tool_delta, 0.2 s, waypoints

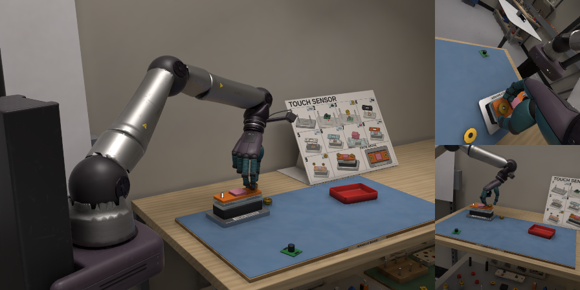R 94 464 1323, 0 100 0, -34 0 -94, 37, tips 15 21 124, 24 73 125, 7 73 125, -10 40 66, -21 39 60. Base. Camera 571, 0 26 96, 100 1 0

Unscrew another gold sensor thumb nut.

R500500510500499499501t500500500i501501500m500500500r500500499l500500500 B500500500
